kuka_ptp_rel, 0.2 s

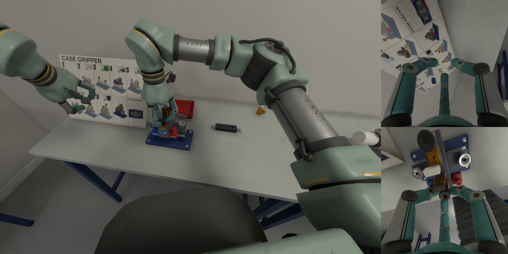R joints 101 8 -85 88 -120 119 15, 473 35 160, 0 0 -100, -90 -44 0, 23, tips 0 -20 146, 17 10 146, -17 10 146. L joints 109 56 -89 116 -138 106 -159, 546 295 218, 55 7 -83, -84 12 -54, 32, tips 0 24 147, 21 -12 147, -21 -12 147. Torso joints 309. Base. Camera 106 -10 495, 68 -10 -72, -15 -99 0

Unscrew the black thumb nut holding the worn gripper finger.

R: PTP_REL {A1 -0.06, A2 0.05, A3 0.09, A4 0.07, A5 -0.01, A6 0.08, A7 2.33}
R: GRIP(22.6)
L: GRIP(31.9)
